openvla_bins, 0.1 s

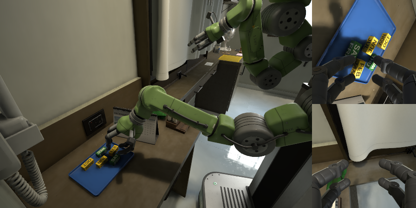R 199 -291 770, -59 27 77, 66 -39 64, 50, tips 19 -33 146, 18 33 146, -18 33 146, -18 -33 147. L -156 162 588, -58 72 38, -82 -47 -34, 30, tips 18 23 147, 18 -23 147, -18 -23 146, -18 23 146. Camera 505, 0 -86 -51

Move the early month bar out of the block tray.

128 128 128 128 128 128 102 128 128 128 128 128 128 128 128 128 128 128 128 127 126 134 130 148 119 60 128 128 128 128 128 128 128 128 128 128 128 128
